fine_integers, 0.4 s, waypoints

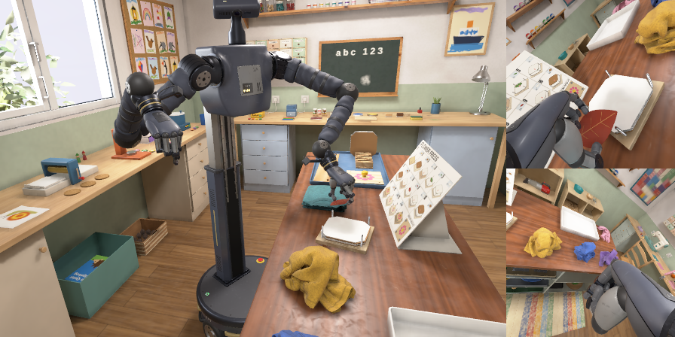R 343 -503 370, 0 0 -100, 100 0 0, 0, tips 21 44 80, 17 48 125, 6 43 74, -10 40 66, -22 39 60. L 512 75 87, 13 -3 -99, -98 17 -14, 36, tips 15 -12 112, 15 -81 113, 6 -45 63, -10 -42 56, -22 -42 51. Base. Camera 1089 -901 629, -69 64 -34, 69 73 -5
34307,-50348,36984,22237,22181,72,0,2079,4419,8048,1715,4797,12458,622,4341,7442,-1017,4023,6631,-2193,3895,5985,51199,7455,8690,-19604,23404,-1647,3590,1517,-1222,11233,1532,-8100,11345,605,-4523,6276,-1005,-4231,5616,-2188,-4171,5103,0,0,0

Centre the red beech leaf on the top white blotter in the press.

34308,-50329,36999,22258,22201,31,0,2073,4411,8041,1693,4779,12474,612,4382,7398,-1042,3961,6699,-2183,3898,5975,55041,3221,9324,-23165,20647,-675,2018,1564,-1868,11153,1591,-7522,11279,607,-4446,6361,-1051,-4178,5664,-2115,-4080,5097,7,0,-9
